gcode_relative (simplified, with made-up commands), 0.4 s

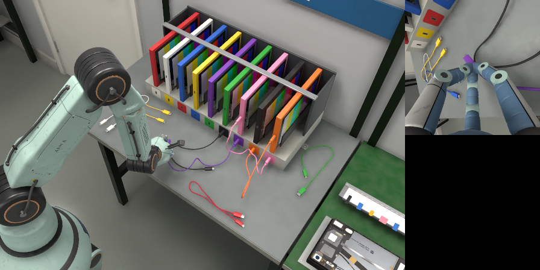R 453 -49 54, 67 29 -68, -62 -28 -73, 0, tips 0 -5 148, 5 3 149, -5 3 149. Base. Camera -137 -678 1205, 48 38 -79, 61 -79 -1

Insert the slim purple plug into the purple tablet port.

G91 G1 X-10.8 Y23.6 Z-12.8 A0.0 B0.0 C2.7 S49.5
